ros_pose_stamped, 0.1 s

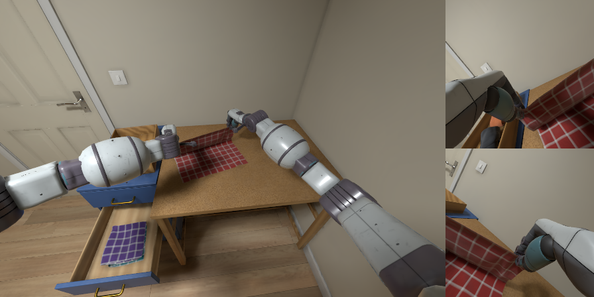R 976 -154 959, 44 14 -89, 84 28 46, 0, tips 19 50 153, 31 61 155, 5 61 155. L 868 164 955, 44 11 -89, -86 -21 -46, 0, tips 17 -48 155, 26 -61 154, 6 -60 154. Base. Head -7 41. Camera 166 -10 1506, 75 -9 -66, -12 -99 0
right_pose: {position: {x: 0.9758, y: -0.1545, z: 0.9592}, orientation: {x: 0.567, y: 0.789, z: 0.192, w: 0.140}}
right_gripper: {position: 0.0000}
right_thumb: {thumb_x: 0.0190, thumb_y: 0.0505, thumb_z: 0.1530}
right_index: {index_x: 0.0313, index_y: 0.0614, index_z: 0.1546}
right_middle: {middle_x: 0.0047, middle_y: 0.0613, middle_z: 0.1545}
left_pose: {position: {x: 0.8676, y: 0.1640, z: 0.9553}, orientation: {x: -0.765, y: 0.599, z: -0.143, w: 0.187}}
left_gripper: {position: 0.0000}
left_thumb: {thumb_x: 0.0174, thumb_y: -0.0475, thumb_z: 0.1545}
left_index: {index_x: 0.0262, index_y: -0.0606, index_z: 0.1538}
left_middle: {middle_x: 0.0056, middle_y: -0.0604, middle_z: 0.1536}
base: {forward: 0.0000, left: 0.0000, turn_left: 0.000}
head: {pan: -0.120, tilt: 0.721}

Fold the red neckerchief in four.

right_pose: {position: {x: 0.9759, y: -0.1544, z: 0.9593}, orientation: {x: 0.567, y: 0.789, z: 0.192, w: 0.140}}
right_thumb: {thumb_x: 0.0247, thumb_y: 0.0772, thumb_z: 0.1421}
right_index: {index_x: 0.0284, index_y: 0.0433, index_z: 0.1464}
right_middle: {middle_x: 0.0065, middle_y: 0.0514, middle_z: 0.1493}
left_pose: {position: {x: 0.8677, y: 0.1645, z: 0.9551}, orientation: {x: -0.765, y: 0.599, z: -0.143, w: 0.187}}
left_thumb: {thumb_x: 0.0245, thumb_y: -0.0806, thumb_z: 0.1418}
left_index: {index_x: 0.0289, index_y: -0.0444, index_z: 0.1465}
left_middle: {middle_x: 0.0067, middle_y: -0.0539, middle_z: 0.1504}
base: {forward: -0.0001, left: 0.0000, turn_left: 0.000}
